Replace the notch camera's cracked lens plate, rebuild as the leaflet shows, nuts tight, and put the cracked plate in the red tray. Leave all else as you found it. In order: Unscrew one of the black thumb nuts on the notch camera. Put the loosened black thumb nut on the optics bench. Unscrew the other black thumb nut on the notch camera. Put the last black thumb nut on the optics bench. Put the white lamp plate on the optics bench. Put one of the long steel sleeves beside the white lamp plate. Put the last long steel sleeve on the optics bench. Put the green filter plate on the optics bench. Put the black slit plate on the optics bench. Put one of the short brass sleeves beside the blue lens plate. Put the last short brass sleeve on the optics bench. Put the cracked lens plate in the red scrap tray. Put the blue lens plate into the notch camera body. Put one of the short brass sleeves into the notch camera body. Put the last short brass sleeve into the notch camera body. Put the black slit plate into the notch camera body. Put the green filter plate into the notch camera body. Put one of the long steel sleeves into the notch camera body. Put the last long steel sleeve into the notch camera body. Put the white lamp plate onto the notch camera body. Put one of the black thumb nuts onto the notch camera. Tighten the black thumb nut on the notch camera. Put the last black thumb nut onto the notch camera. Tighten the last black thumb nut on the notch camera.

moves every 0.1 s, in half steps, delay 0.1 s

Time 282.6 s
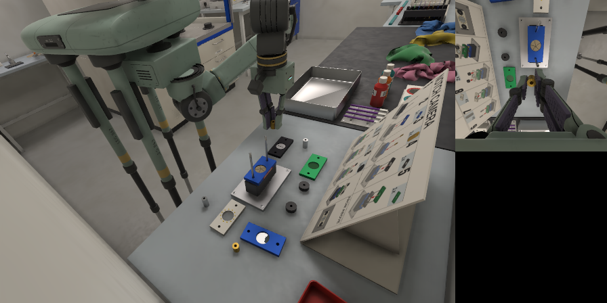C539 R514584376499600500420500560013e527554459

R599562538e481520553
R591580535501502498500e485526548
R586588533e493540538
R587594531
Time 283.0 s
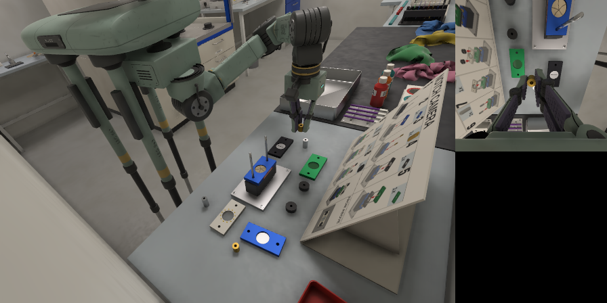C539 R534598384499600500421499561013e524558470

R585596530
R581594529
R567586525
R551578519
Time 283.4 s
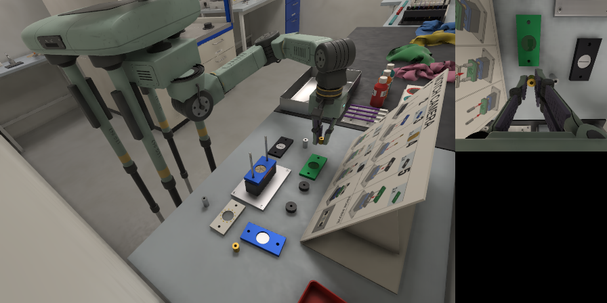C539 R552618390499600500421499561013e524570475

R527552509
R507528503
R500512500
hold
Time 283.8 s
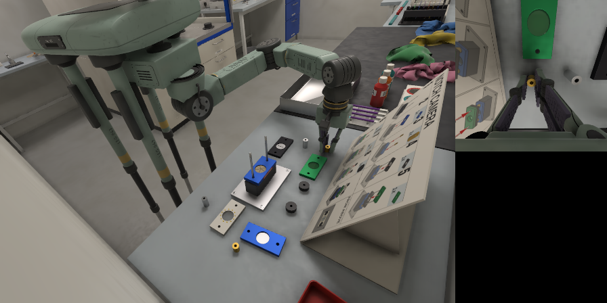C539 R557627392500600500421500561013e525576476

hold
hold
R498500499500500500514
hold
R500500500
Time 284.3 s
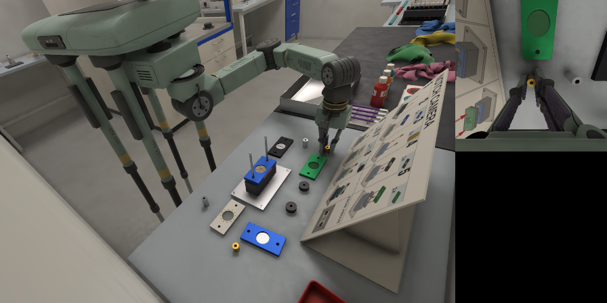C539 R556627392500600500421500561015e525576476

hold
hold
hold
R500490500
R500472500
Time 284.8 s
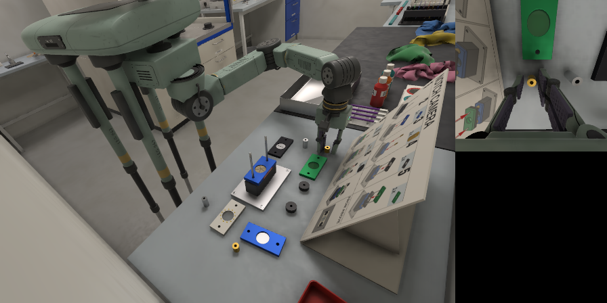C539 R556627392500600500421500561028e525576476

R486448492500500500532
R462428482
R438416472
R422414464
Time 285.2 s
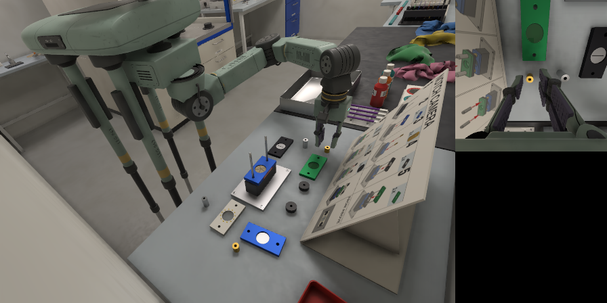C539 R553617390500600500421500561033e524571475

R416416461
R415418461
R415418461
R413418458
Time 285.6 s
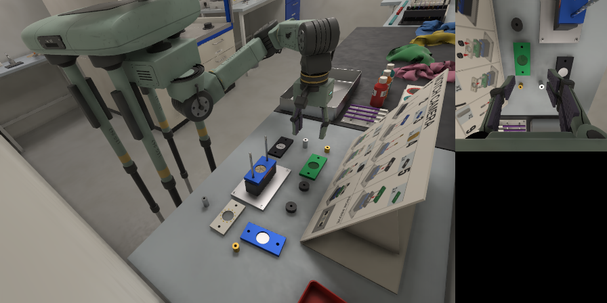C539 R533597381500600500421500561060e524556468

R410424457
R404438454
R399466452
R400504453e518486440
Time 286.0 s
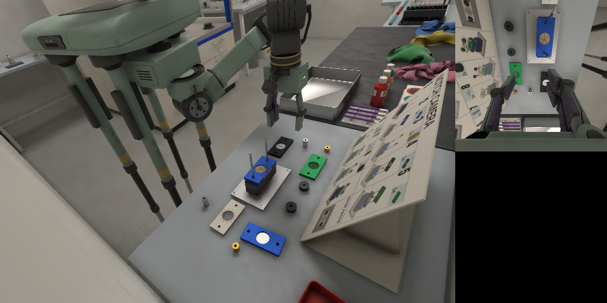C539 R516583373501600500421500561060e523546460

R418548462e529514449
R455590477e528532475
R484612491e523540496
R496612498e531564498
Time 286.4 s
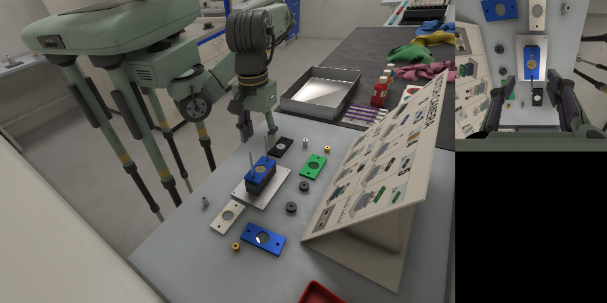C539 R500595365500600501421500561060e528548450

R500596500e535576493
R500568500e523554496
R500540500498500499478e511528500
R500516500
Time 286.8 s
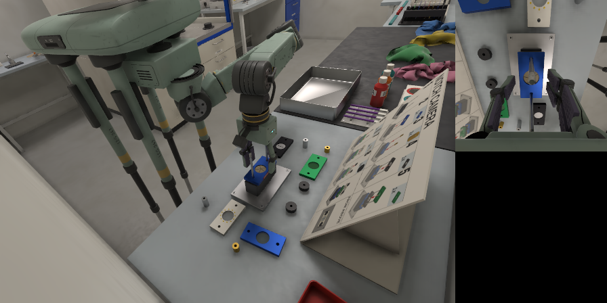C539 R500612365500600500421499561060e533559449

R500504500
hold
hold
hold
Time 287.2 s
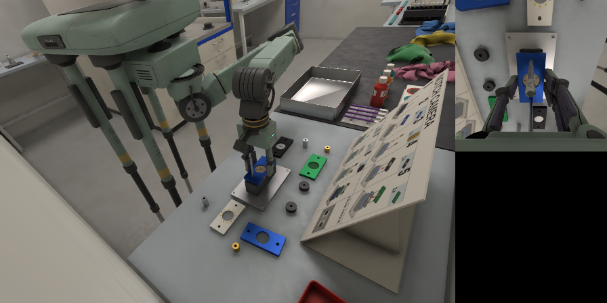C539 R500614365500600500421500561048e533560449

hold
hold
hold
hold
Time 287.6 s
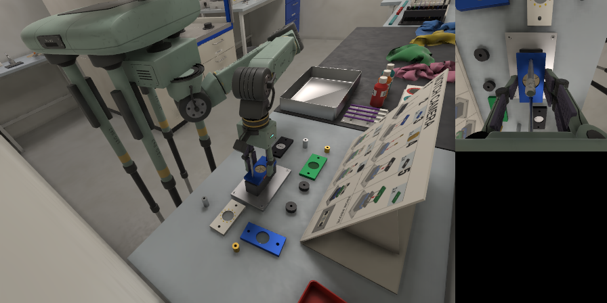C539 R500614365500600500421500561047e533560449

R500474500
R500446500500498500500
R500424500
R500410500
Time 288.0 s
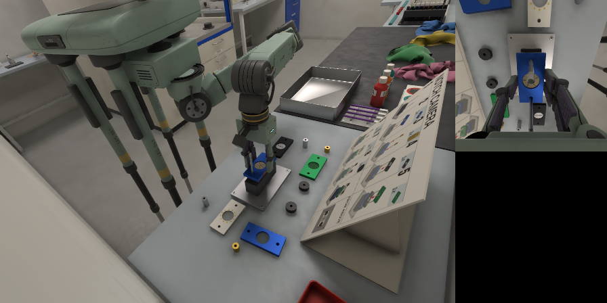C539 R500608365500600499420501561047e532558449

R500404500
R500410494
R505434467502502501500
R511462435
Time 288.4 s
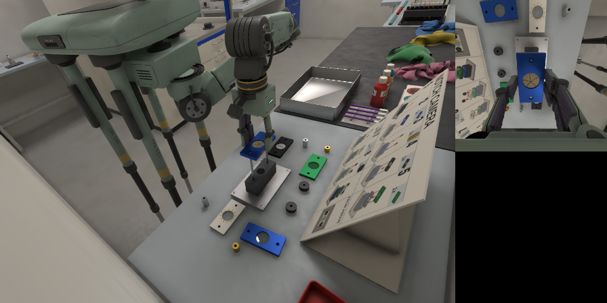C539 R500589365500600500420500560047e529550448

R517484412
R518498397498502499500
R520510387498504499500
R521520379
